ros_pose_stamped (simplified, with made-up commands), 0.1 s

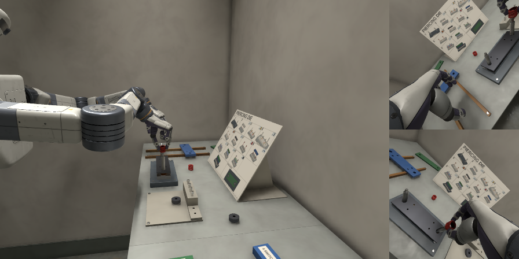R 594 15 934, 4 0 -100, 100 3 4, 9, tips 15 30 124, 16 62 126, 6 45 62, -11 42 56, -22 42 51. L 620 335 924, 0 0 -100, -88 47 0, 65, tips 15 -7 125, 24 -86 126, 7 -87 126, -10 -40 66, -22 -39 59. Base. Camera 431 -903 1209, 30 93 -22, 95 -31 0
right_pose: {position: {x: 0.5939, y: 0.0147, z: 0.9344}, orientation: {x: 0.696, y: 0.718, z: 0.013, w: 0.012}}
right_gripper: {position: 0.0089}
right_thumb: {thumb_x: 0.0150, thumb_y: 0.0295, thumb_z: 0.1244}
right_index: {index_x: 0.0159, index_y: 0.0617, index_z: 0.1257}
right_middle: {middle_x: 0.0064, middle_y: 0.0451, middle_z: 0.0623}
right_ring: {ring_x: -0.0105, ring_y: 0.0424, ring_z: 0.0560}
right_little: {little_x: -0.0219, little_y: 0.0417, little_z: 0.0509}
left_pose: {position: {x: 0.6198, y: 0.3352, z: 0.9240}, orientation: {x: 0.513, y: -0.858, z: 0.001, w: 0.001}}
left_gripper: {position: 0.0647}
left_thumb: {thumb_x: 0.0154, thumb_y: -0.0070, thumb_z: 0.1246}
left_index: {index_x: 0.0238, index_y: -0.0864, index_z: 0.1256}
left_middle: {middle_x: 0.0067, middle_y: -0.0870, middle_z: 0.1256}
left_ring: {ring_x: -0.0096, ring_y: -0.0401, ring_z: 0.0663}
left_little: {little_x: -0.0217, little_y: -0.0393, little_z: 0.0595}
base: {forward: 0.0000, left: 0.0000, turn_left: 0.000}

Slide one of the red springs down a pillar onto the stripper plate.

right_pose: {position: {x: 0.5950, y: 0.0141, z: 0.9255}, orientation: {x: 0.696, y: 0.717, z: 0.010, w: -0.025}}
right_gripper: {position: 0.0000}
right_thumb: {thumb_x: 0.0170, thumb_y: 0.0405, thumb_z: 0.1214}
right_index: {index_x: 0.0165, index_y: 0.0514, index_z: 0.1224}
right_middle: {middle_x: 0.0064, middle_y: 0.0452, middle_z: 0.0622}
right_ring: {ring_x: -0.0107, ring_y: 0.0430, ring_z: 0.0559}
right_little: {little_x: -0.0213, little_y: 0.0411, little_z: 0.0509}
left_pose: {position: {x: 0.6196, y: 0.3353, z: 0.9239}, orientation: {x: 0.513, y: -0.858, z: 0.000, w: 0.001}}
left_gripper: {position: 0.0644}
left_thumb: {thumb_x: 0.0153, thumb_y: -0.0073, thumb_z: 0.1247}
left_index: {index_x: 0.0238, index_y: -0.0859, index_z: 0.1249}
left_middle: {middle_x: 0.0066, middle_y: -0.0869, middle_z: 0.1256}
left_ring: {ring_x: -0.0096, ring_y: -0.0401, ring_z: 0.0664}
left_little: {little_x: -0.0217, little_y: -0.0396, little_z: 0.0587}
base: {forward: 0.0000, left: 0.0001, turn_left: 0.000}
